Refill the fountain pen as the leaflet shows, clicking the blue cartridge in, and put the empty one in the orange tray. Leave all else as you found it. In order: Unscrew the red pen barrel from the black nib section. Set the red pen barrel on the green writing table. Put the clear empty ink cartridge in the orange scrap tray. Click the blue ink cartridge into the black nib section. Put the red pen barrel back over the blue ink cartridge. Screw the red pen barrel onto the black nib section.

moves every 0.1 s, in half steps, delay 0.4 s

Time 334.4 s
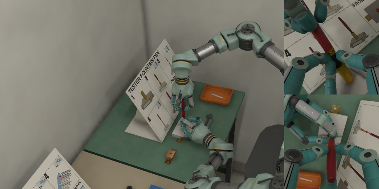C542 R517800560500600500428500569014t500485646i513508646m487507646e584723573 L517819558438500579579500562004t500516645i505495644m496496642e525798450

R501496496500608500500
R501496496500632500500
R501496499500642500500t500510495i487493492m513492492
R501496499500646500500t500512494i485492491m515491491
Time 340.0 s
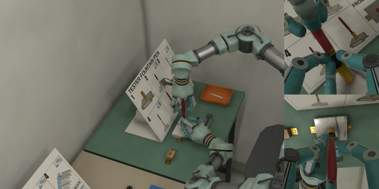C542 R517801560500600500581499558025t500479647i518510646m482510647e584726574 L517819558438500579579500562004t500516645i505495644m496496642e525798450

R500496497500356500500
R500498497500356500500
R501498499500362500500
R503498497500400500500
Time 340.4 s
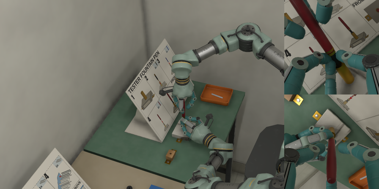C542 R517801560500600500514500599025t500479647i518510646m482510647e584725574 L517819558438500579579500562004t500516645i505495644m496496642e525798450

R503496497500442500500
R501496496
hold
hold
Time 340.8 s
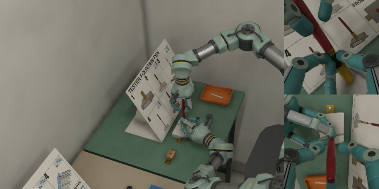C542 R517801560500600500441500581025t500479647i518510646m482510647e584723573 L517819558438500579579500562004t500516645i505495644m496496642e525798450

hold
hold
Rt500506500i496498500m504498500
hold
